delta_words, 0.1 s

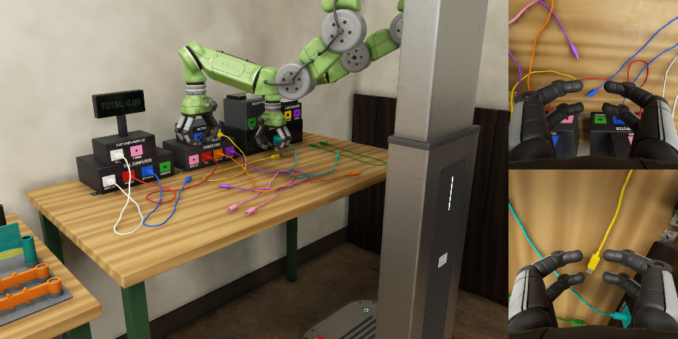R 61 439 1591, 0 100 0, -83 0 56, 26, tips 19 -21 130, 18 21 131, -18 21 131, -18 -21 131. L -174 332 1290, 0 100 0, -75 0 -66, 27, tips 18 21 131, 18 -21 131, -18 -21 131, -18 21 131. Base. Camera 477, -1 31 95, 100 2 0

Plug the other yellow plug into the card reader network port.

R left 8 near 2 cw 14t500500500i500500500m500500500r500500500 L right 0 open 1t500501500i500500500m500499500r500501500
